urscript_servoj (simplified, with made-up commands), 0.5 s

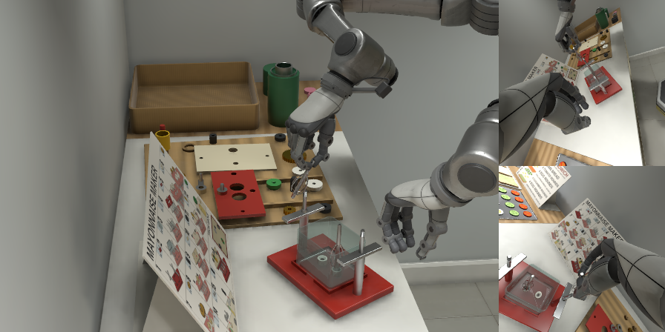R joints 68 68 -74 131 42 -75 85, 613 -202 231, 4 0 -100, 100 2 4, 0, tips 18 41 121, 21 59 123, 7 48 68, -11 47 60. L joints 61 45 -39 99 94 -80 -29, 654 116 248, 0 1 -100, -6 100 1, 14, tips 16 -35 134, 25 -66 135, 6 -66 135, -11 -66 131. Torso joints 812. Base. Camera 1401 765 925, -49 -72 -49, -83 56 0
right: servoj([1.1882, 1.1822, -1.2956, 2.2859, 0.7394, -1.3044, 1.4905])
right: rq_move(255)
right: set_thumb([0.018, 0.041, 0.121])
right: set_index([0.021, 0.059, 0.123])
right: set_middle([0.007, 0.048, 0.068])
right: set_ring([-0.011, 0.047, 0.060])
left: servoj([1.0591, 0.7879, -0.6840, 1.7197, 1.6400, -1.3951, -0.5043])
left: rq_move(220)
left: set_thumb([0.016, -0.035, 0.134])
left: set_index([0.025, -0.066, 0.135])
left: set_middle([0.006, -0.066, 0.135])
left: set_ring([-0.011, -0.066, 0.131])
set_torso([0.812])
set_base([0.000, 0.000, 0.0000])

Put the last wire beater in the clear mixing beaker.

right: servoj([1.1350, 1.0404, -1.3727, 2.2479, 0.5924, -1.3549, 1.5866])
right: set_thumb([0.019, 0.053, 0.117])
right: set_index([0.022, 0.047, 0.116])
right: set_ring([-0.011, 0.046, 0.060])
left: servoj([1.0607, 0.7880, -0.6831, 1.7198, 1.6414, -1.3961, -0.5033])
left: set_thumb([0.016, -0.036, 0.134])
set_torso([0.811])
set_base([0.000, 0.000, 0.0004])
